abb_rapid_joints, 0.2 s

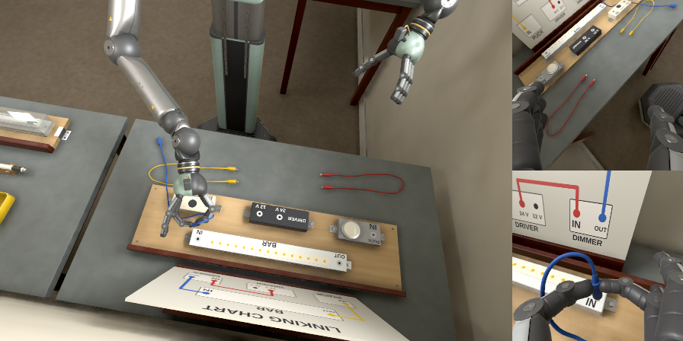R joints 38 11 -64 72 14 -36 127, 747 41 962, 87 26 -42, 33 -94 11, 5, tips 0 -13 129, 23 77 145, 0 9 131, -23 77 145. L joints 51 138 -83 130 -16 31 137, 300 482 1147, 56 -39 -73, -73 -64 -23, 126, tips 0 76 145, 23 -74 147, 0 -74 147, -23 -74 147. Torso joints 862. Base. Camera 937 195 1722, -46 -2 -89, -16 99 6
T_ROB_R: MoveAbsJ [38.3,11.1,-64.0,71.6,14.0,-35.5,127.2], vmax, fine, tool0;
T_ROB_R: g_MoveTo 4.9;
T_ROB_R: Set_thumb [0.0,-13.5,128.6];
T_ROB_R: Set_index [23.0,77.4,145.0];
T_ROB_R: Set_middle [0.0,9.1,131.2];
T_ROB_R: Set_ring [-23.0,77.1,144.7];
T_ROB_L: MoveAbsJ [50.5,137.9,-83.3,130.3,-16.5,31.2,136.7], vmax, fine, tool0;
T_ROB_L: g_MoveTo 126.1;
T_ROB_L: Set_thumb [0.0,75.7,144.9];
T_ROB_L: Set_index [23.0,-74.1,146.5];
T_ROB_L: Set_middle [0.0,-74.1,146.5];
T_ROB_L: Set_ring [-23.0,-74.1,146.5];
Set_torso [862.3];
Set_base [0.0,0.0,0.0];

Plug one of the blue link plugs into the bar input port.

T_ROB_R: MoveAbsJ [37.6,6.7,-62.1,63.9,17.4,-30.0,130.4], vmax, fine, tool0;
T_ROB_R: g_MoveTo 0.0;
T_ROB_R: Set_thumb [0.0,8.4,111.6];
T_ROB_R: Set_middle [0.0,-23.2,100.5];
T_ROB_R: Set_ring [-23.0,77.2,144.6];
T_ROB_L: MoveAbsJ [50.5,137.9,-83.3,130.3,-16.5,31.1,136.7], vmax, fine, tool0;
Set_base [-0.1,-0.1,0.0];
